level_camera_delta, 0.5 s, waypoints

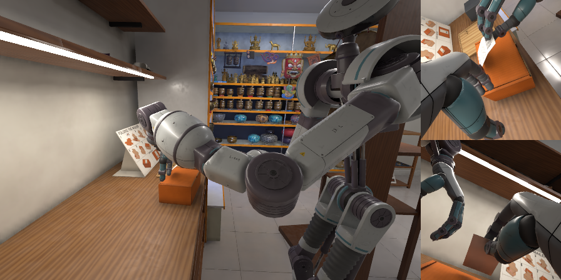R -104 298 913, -90 43 -12, -44 -90 6, 0, tips 21 52 152, 29 68 153, 6 67 153. L -175 312 755, 0 98 -17, 4 -17 -98, 69, tips 21 -13 153, 30 -102 155, 6 -103 155. Base. Camera 1316, 1 22 98, 100 -3 0

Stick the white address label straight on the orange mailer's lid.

R508536500498500492501t501510497i500492497m500495497 L500500500500500500501t501500499i500499500m500501500 B499500500
